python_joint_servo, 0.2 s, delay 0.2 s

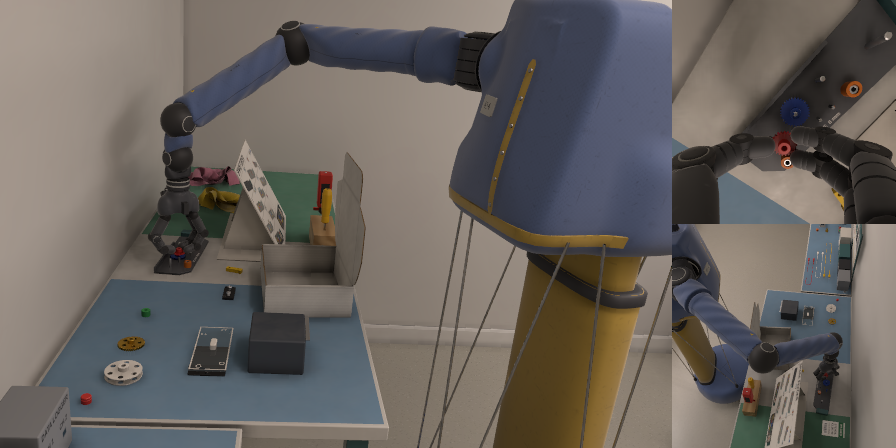R joints 93 52 -121 88 -62 2 -77, 776 -487 37, -1 0 -100, -92 -39 1, 17, tips 0 -22 158, 15 17 160, -15 18 161. Torso joints 858. Camera 839 1090 666, -29 -90 -32, -96 28 8
arm.servo_j([1.620, 0.908, -2.110, 1.533, -1.079, 0.043, -1.339])
arm.gripper.move(0.017)
arm.move_thumb(0.000, -0.022, 0.158)
arm.move_index(0.015, 0.017, 0.160)
arm.move_middle(-0.015, 0.018, 0.161)
torso.move(0.858)

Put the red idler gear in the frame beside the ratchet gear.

arm.servo_j([1.614, 0.903, -2.111, 1.526, -1.078, 0.042, -1.339])
arm.gripper.move(0.002)
arm.move_thumb(0.000, -0.018, 0.157)
arm.move_index(0.015, 0.016, 0.159)
arm.move_middle(-0.015, 0.015, 0.159)
